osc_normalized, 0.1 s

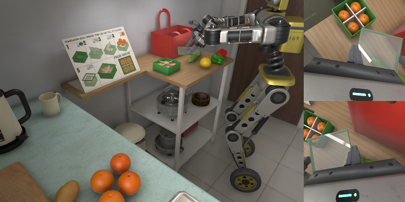R 507 -152 156, 57 9 -82, 19 -98 3, 0. L 474 1 155, 55 16 -82, 23 -97 -3, 0. Base. Camera 348 1416 632, 22 -83 -51, -97 -26 0

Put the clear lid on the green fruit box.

[0.000, 0.000, 0.000, 0.000, 0.000, 0.000, 0.99, 0.000, 0.000, 0.000, 0.000, 0.000, 0.000, 1.00, 0.000, 0.000, 0.000]
